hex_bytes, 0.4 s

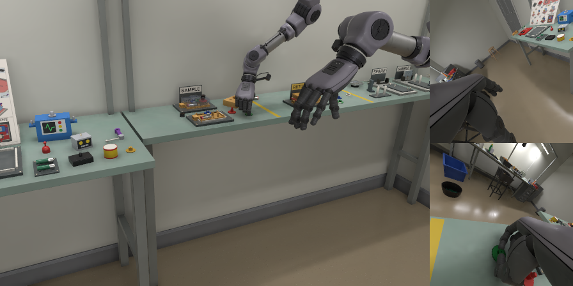R 159 586 1589, 0 100 0, -24 0 -97, 0, tips 15 35 107, 22 56 109, 5 44 71, -11 40 63, -27 38 57. L 241 314 845, 0 100 0, 90 0 44, 96, tips 15 12 123, 26 -105 124, 5 -106 125, -16 -106 122, -40 -102 103. Base. Camera 587, 1 41 91, 100 -3 0

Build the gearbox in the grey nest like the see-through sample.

7A783875D80080080EFF58008008008008008008008027C57FF8047D77FF8077DE800800800800800800000800800800800800800800800800800800800800800800800800800
